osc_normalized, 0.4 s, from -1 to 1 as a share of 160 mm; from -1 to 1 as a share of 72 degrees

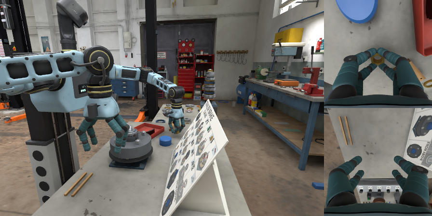R 364 -341 1044, 0 0 -100, 100 0 0, 68, tips 19 -42 131, 19 42 131, -19 42 131, -19 -42 131. L 522 190 881, 0 0 -100, -70 72 0, 0, tips 19 6 131, 19 -10 131, -19 -9 131, -19 8 131. Base. Camera 584 -749 1258, -15 96 -25, 99 15 -1

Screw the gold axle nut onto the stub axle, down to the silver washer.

[0.000, 0.000, 0.000, 0.000, 0.000, 0.000, -0.22, 0.000, 0.000, 0.000, 0.000, 0.000, 0.000, 0.000, 0.000, 0.000, 0.000, 0.000, 0.000, -0.236, -0.346, 0.384, 0.000, -0.003, 0.288, 1.00, 0.000, 0.000, 0.000, 0.000, 0.000, 0.000, 0.000, 0.000, 0.000, 0.000, 0.000, 0.000, 0.000, 0.000, 0.000]
